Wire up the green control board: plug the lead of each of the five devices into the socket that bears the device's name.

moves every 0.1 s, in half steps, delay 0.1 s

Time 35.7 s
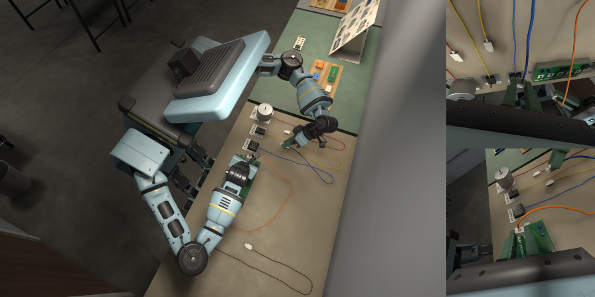C560 R521736378526567569586516452017e468700272 L564736394442581506448469420017e566681461

R507536519494490477500
R505530511495494485500e502516510
R503524505e500508504
R501520502499500498500
R500516500
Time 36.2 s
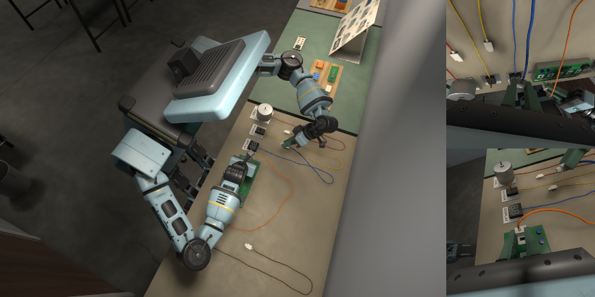C560 R522745382532566568590500457017e469707276 L564736394442581506448469420017e566681461

R499510498
hold
hold
hold
R498510501
R494520501
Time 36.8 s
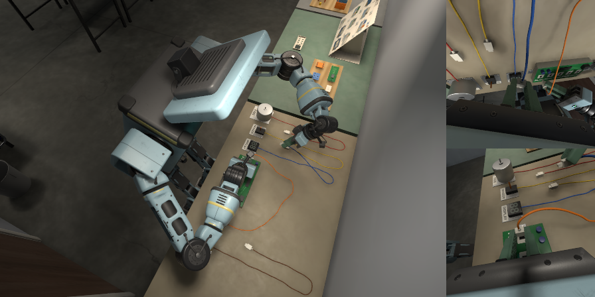C560 R522746382532566568590500457017e469708276 L564736394442581506448469420017e566681461

R496522500
R499518498
R500516500
R500514500
R500514500
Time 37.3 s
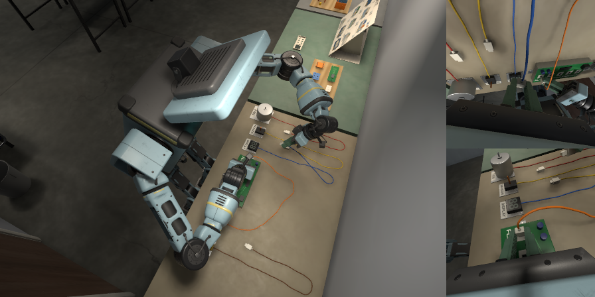C560 R522752382532566568590500457017e467711277 L564736394442581506448469420017e566681461

R500518500498500501500
R500526500495500503500
R500532500
R500524500495500504500
hold
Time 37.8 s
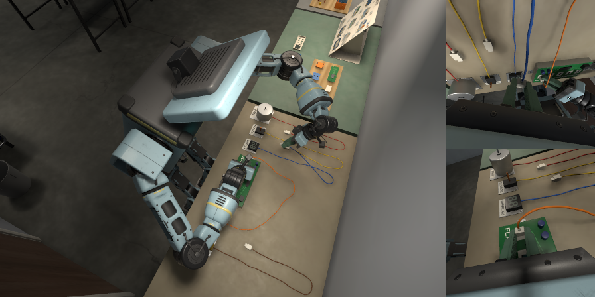C560 R522754382532566568590500457017e466712277 L563736394442581506448469420017e566681461

R500512500496500502500
R499504498498500501500
R499500498
R500496500
hold
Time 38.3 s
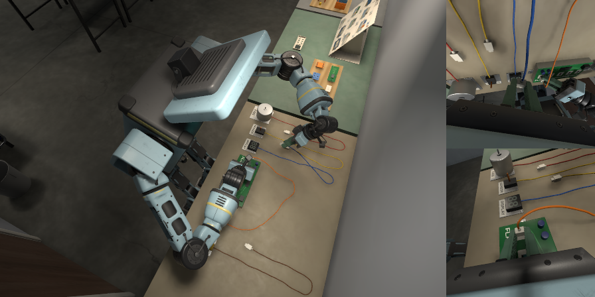C560 R521754382532566568591500457017e466712277 L564736394442581506448469420017e566681461

hold
R500496500502500499523
hold
R499498498
Re504494498
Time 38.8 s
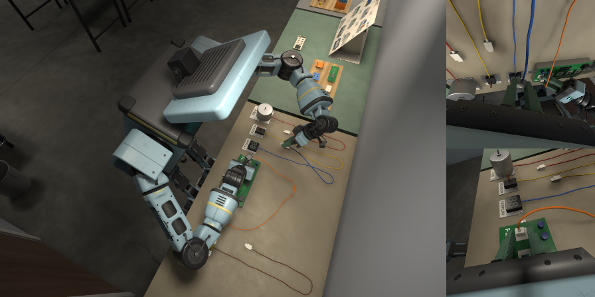C560 R522753382532566568590500457035e466712277 L564736394442581506448469420017e566681461

R498492490
R490474474
R485464463498504505500
R486462460496512515500
R492464460495518522500
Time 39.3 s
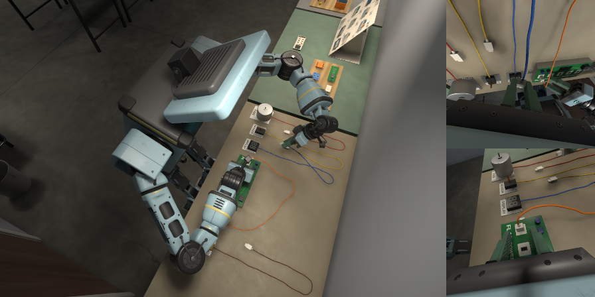C560 R520749377532566567590501456040e464707273 L564736394442581506448469420017e566681461

R498466457492520526500
R500468452491522528500e501454482
R500470447491522528500e499454483
R501474445491522528500e497458484
R503480444492524530500
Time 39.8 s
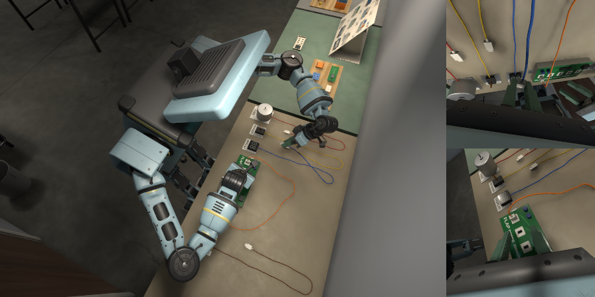C560 R518739364527578557578517439040e462696268 L564736394442581506448469420017e566681461

R503482446493524528500
R505482445491522528500
R503486441491522528500
R503488441491522528500
R503490441492524530500
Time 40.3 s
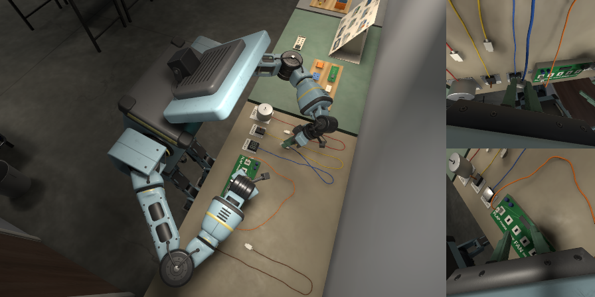C560 R519734349515588546555531423040e461688265 L564736394442581506448469420017e566681461

R505492440491524528500
R505494440491522528500
R503496439491522528500e501478497
R503500439491522528500e504482500
R503502441491522528500e504486500
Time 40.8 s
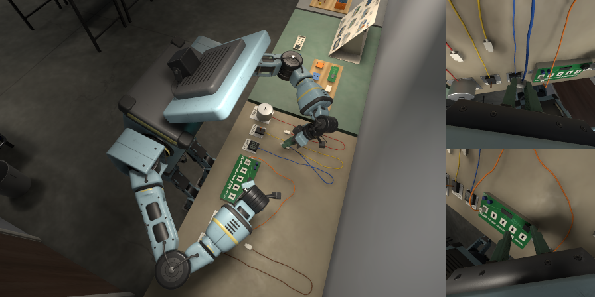C560 R520732332499593537528536411040e460682263 L564736394442581506448469420017e566681461

R503504441491522528500
R503504439491524528500
R503506439491524528500
R503508441491522528500
R503510441491522528500
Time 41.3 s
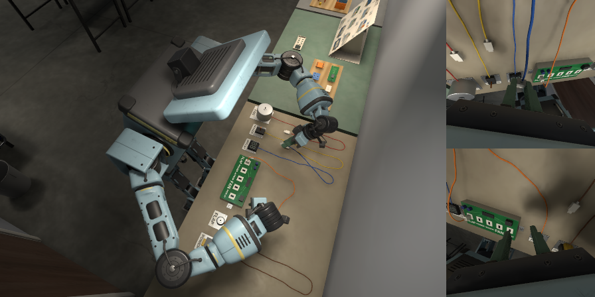C560 R521733316482593532498532405040e461680264 L564736394442581506448469420017e566681461

R503514441491522528500
R502516442491522528500
R501518445491522528500
R501522445489522529500
R501528445489522529500
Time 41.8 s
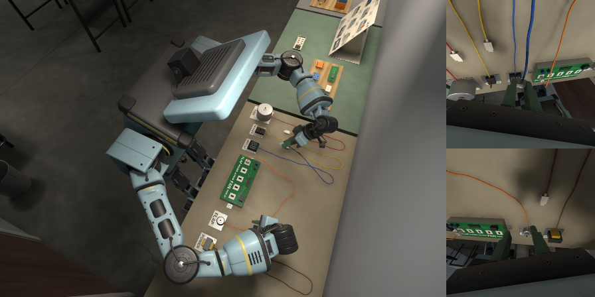C560 R521737300463588531470521407040e466680266 L564736394442581506448469420017e566681461

R501530451490522527500
R502534457492522526500
R500534467492518521500
R499532478494512516500
R499526489496508511500
